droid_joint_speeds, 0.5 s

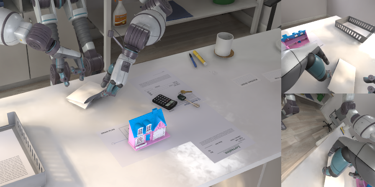R joints 78 63 -62 108 98 -54 -76, 653 -230 48, 32 6 -94, -19 98 0, 31, tips 21 22 153, 22 93 155, 9 54 93. L joints 84 11 -52 74 60 -73 35, 804 -160 75, -42 -35 -84, -88 39 27, 14, tips 21 -34 153, 23 -82 155, 9 -54 92. Torso joints 410. Camera 2104 -780 1106, -69 42 -59, 49 87 5

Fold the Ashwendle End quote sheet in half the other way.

[0.00, 0.00, -0.01, 0.01, -0.03, 0.00, 0.02, 0.74, 0.000, 0.000, 0.000, 0.000, 0.000, 0.000, 0.000, 0.000, 0.000, 0.07, -0.07, 0.01, -0.26, 0.36, 0.00, -0.93, 0.88, 0.000, 0.000, 0.000, 0.000, 0.000, 0.000, 0.000, 0.000, 0.000, 0.000]
